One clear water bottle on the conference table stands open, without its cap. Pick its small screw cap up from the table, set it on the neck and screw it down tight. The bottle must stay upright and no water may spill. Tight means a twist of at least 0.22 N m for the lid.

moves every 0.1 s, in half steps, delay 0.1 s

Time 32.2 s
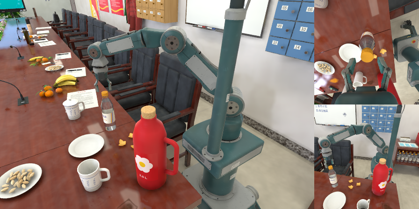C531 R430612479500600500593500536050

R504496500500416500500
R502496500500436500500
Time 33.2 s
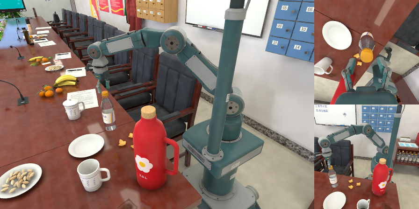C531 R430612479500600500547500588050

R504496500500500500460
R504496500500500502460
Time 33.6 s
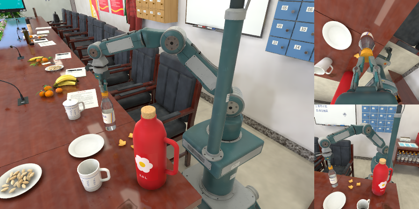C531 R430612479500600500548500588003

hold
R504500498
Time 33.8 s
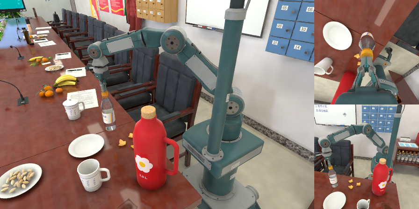C531 R430612479500600500548500588000

R506502498
R506506500
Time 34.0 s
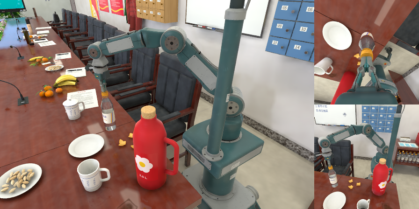C531 R430612479500600500548500588000

R504512500
R502514500500512498500
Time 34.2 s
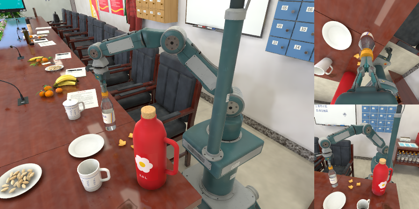C531 R430613479500600500548500588000

R502518500500530498500
R502520500500558498500
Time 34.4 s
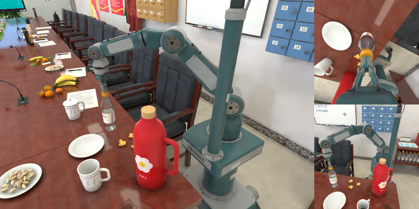C531 R430613479500600500551500586000

R504520498500584498500
R502520500500598498500
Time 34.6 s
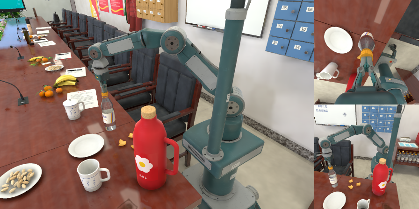C531 R430614479500600500566500575000

R502520500498602498500
R502520500498604498500
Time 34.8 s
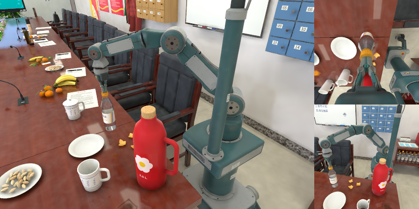C531 R430614479500600500588500547000

R504520500500604498500
R504520500500604498500
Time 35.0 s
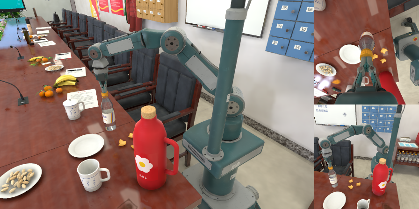C531 R430614479500600500599500512000

R502520500500604498500
R502520500498606498500
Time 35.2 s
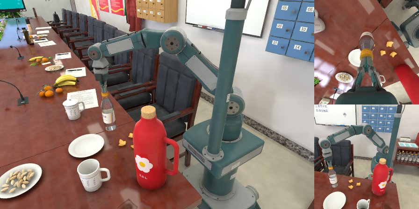C531 R430614478500600500597500475000

R504520500498606498500
R504520500500604498500
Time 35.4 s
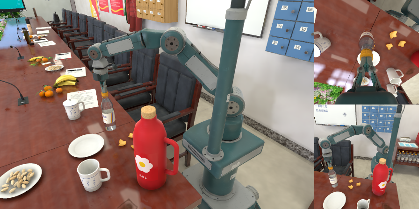C531 R430614478500600500580500440000

R504520500500604498500
R504520500500604498500
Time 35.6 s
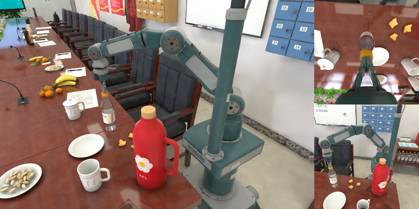C531 R430614478500600500552500415000

R504522500498604498500
R504524500498604498500
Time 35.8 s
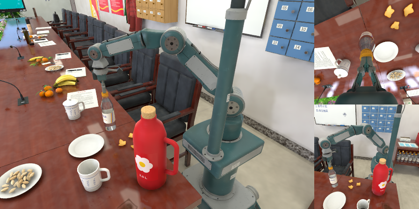C531 R430614479500600500517500402000

R504528500498604498500
R504530500500604496500
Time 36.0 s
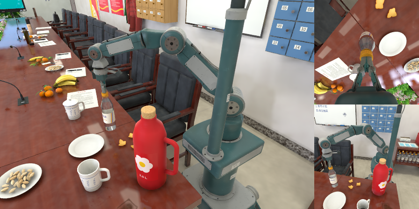C531 R430614479500600500480500402000

R504534500500604496500
R504538500500604496500
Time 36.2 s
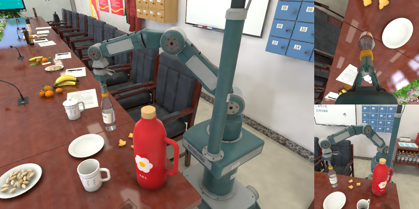C531 R430614479500600500445500416000

R504540500498604498500
R504542500498604496500
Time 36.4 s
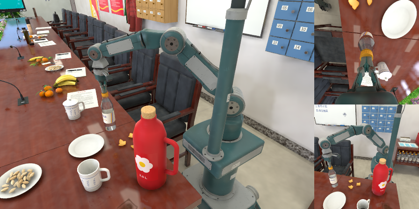C531 R430614479501600500418501443000

R504546500498604496500
R504546500500598496500
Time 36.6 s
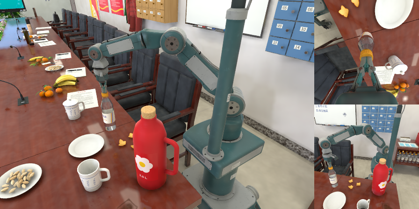C531 R430614479500600500403500477000

R504546498500590496500
R504546498498580494500
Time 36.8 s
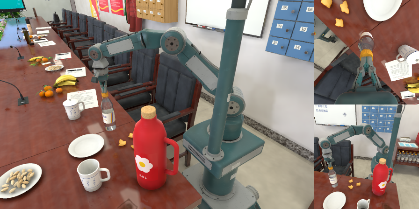C531 R430614479500600500401500513000

R502546498498574494500
R502546500498570496500
